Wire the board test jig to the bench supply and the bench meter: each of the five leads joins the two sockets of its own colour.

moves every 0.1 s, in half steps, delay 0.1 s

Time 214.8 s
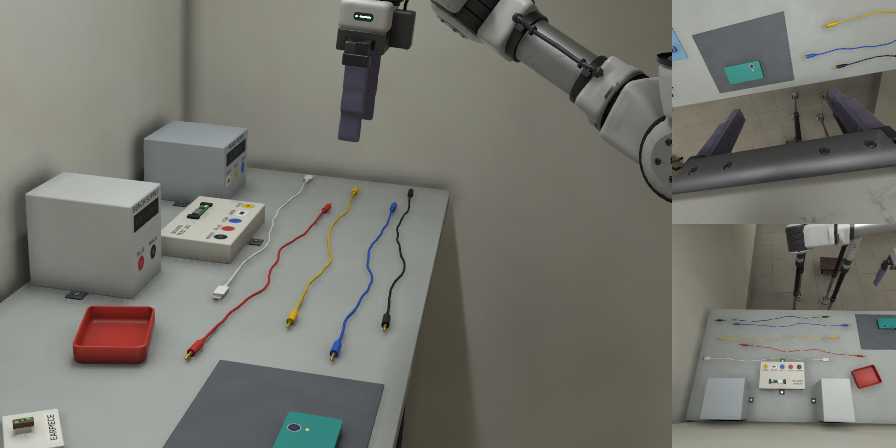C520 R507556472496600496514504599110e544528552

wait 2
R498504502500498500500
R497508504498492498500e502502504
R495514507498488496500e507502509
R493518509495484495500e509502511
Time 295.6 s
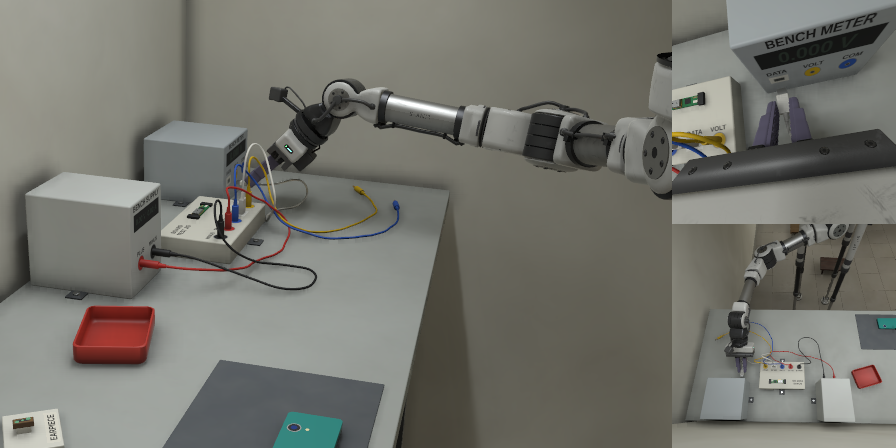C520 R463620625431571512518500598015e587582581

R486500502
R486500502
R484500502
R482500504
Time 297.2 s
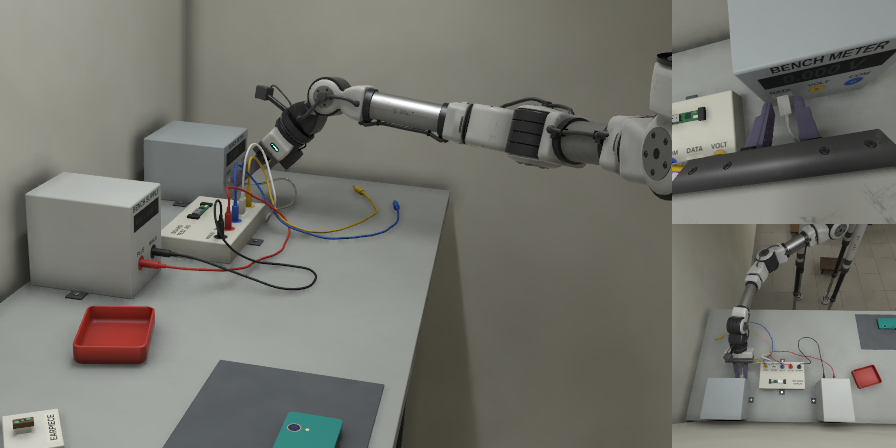C520 R458620626431571512517500599027e580580580

R508486499
R518472498500502500500
R532460502500506500500
R545456504500512500503
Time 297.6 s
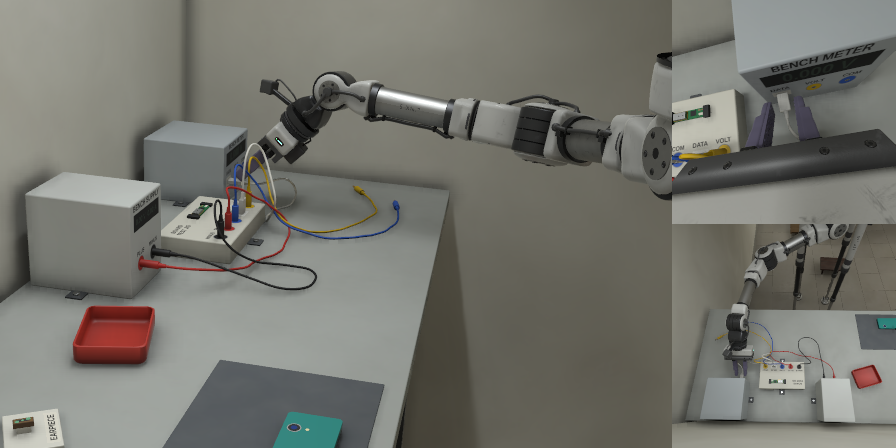C520 R460616625431571513518500598027e583579581

R561460517498528498500
R576470525498542496500
R588482529498546496500
R597488532498546498500
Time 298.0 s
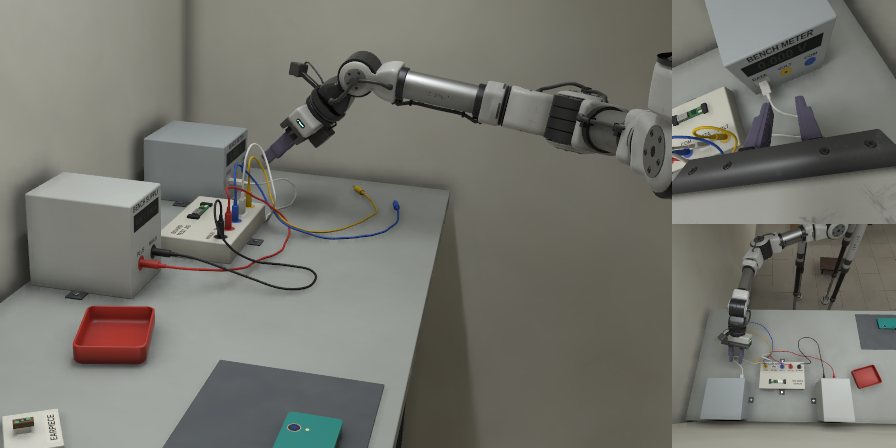C520 R475609629437573528540500592030e595575584

R601496534498546498500
R603502534498544496500
R603512532496546497500
R600522530496548497500
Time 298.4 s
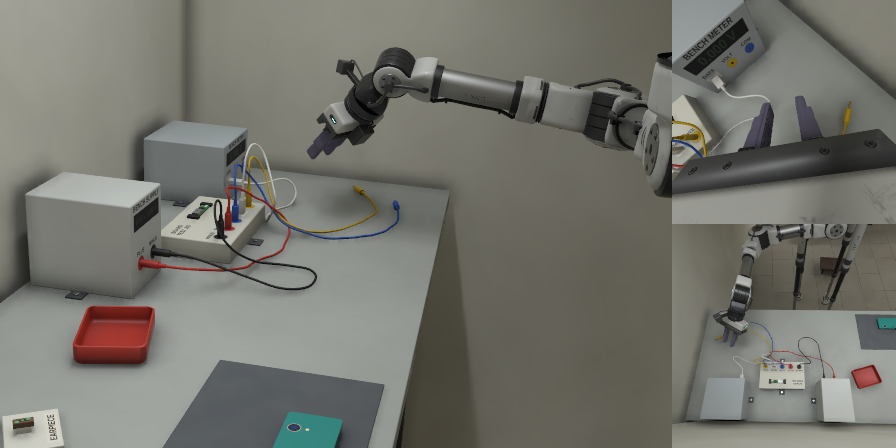C520 R496608636451574545568500573030e610573585

R592532527498548496500
R582538524498544496500
R561534519498534498500
R540524511500522498500
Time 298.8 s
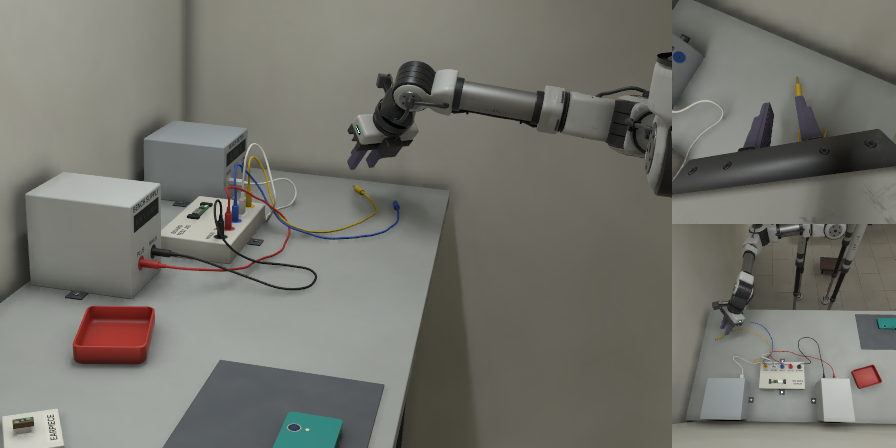C520 R515615642469576557588500547030e619575584

R519514504500510498500
hold
hold
hold
R494512513
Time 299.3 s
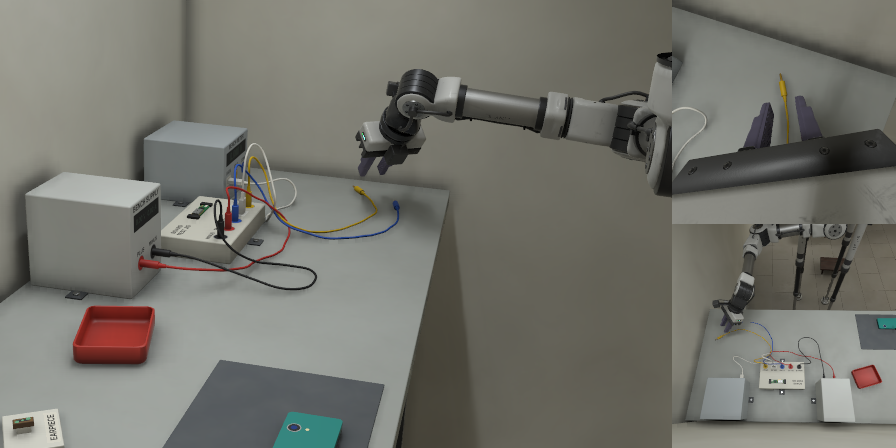C520 R519618643474577559591500541030e621576583

R489524524
R484536532
R485540538
R486538530
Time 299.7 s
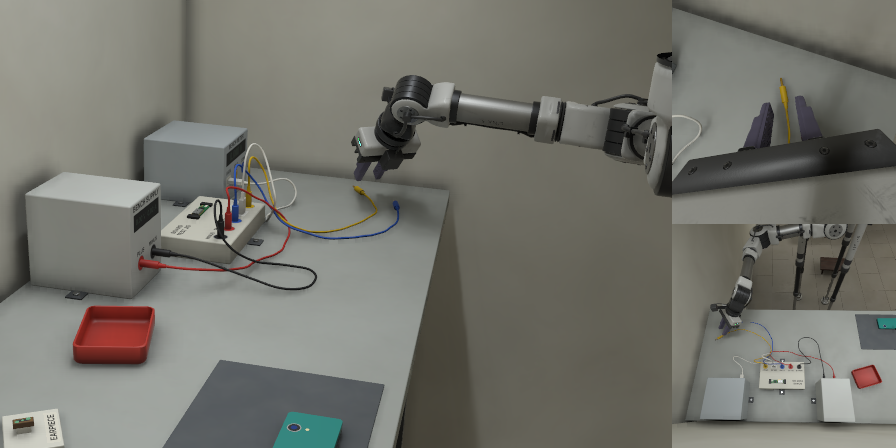C520 R516622647474577559591500541030e618578584

R492532517
R497524506
R500516502
R500508502
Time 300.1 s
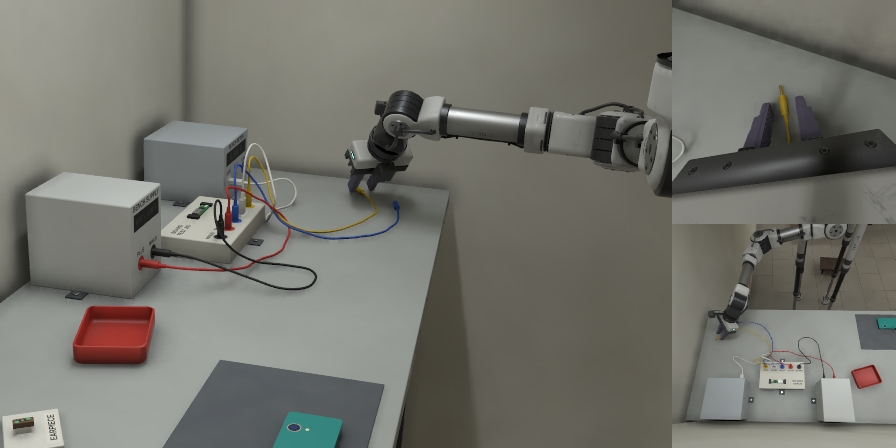C520 R514629652474577559591500541030e614581583

hold
hold
R500502500500500500470
hold
hold
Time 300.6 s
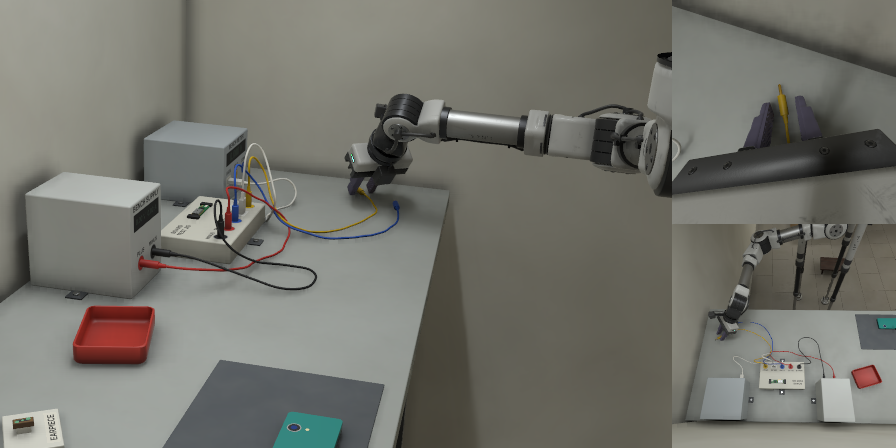C520 R514630652474576559591500541030e614582583

hold
hold
hold
hold
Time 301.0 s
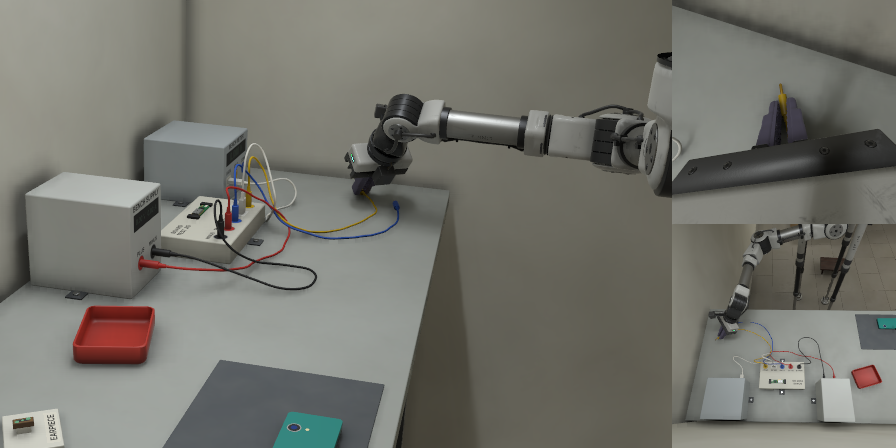C520 R514630652473576559591500541009e614582583

hold
R498484500
R492468499500496500500
R475454491500482500500
R458450483500466500500
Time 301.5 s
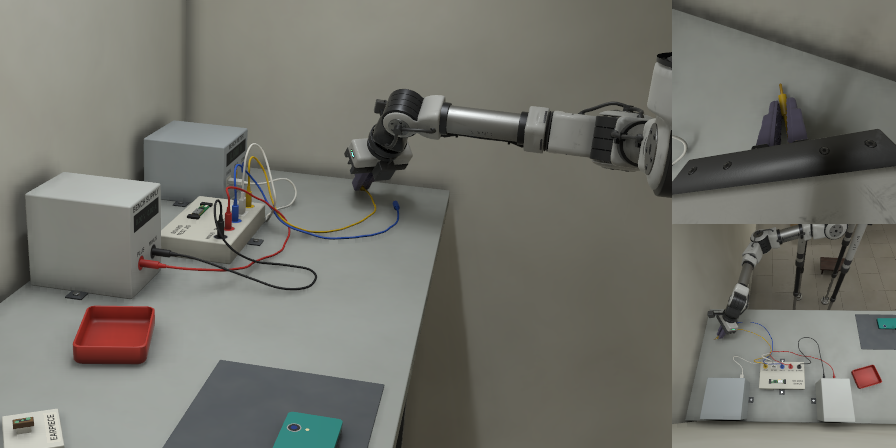C520 R514627652473577558591500542009e614580584

R443456477500454500500
R432466472500448500500
R421480464500448500500
R412490459500448500500
